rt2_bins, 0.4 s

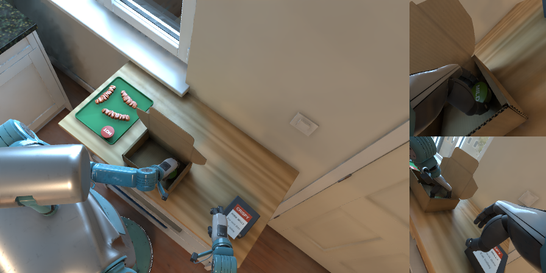R 389 -242 143, 15 30 -94, 76 58 30, 40, tips 15 19 124, 21 74 125, 4 74 125. L 410 20 25, 9 1 -100, -97 -22 -9, 42, tips 15 -19 124, 21 -77 125, 4 -75 125. Base. Camera 111 -280 1318, 36 23 -90, 75 -65 13

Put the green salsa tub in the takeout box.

0 128 128 128 128 128 128 148 128 128 128 128 128 128 128 128 128 128 128 128 128 128 128 123 128 134 129 128 121 128 128 124 128 128 128 128
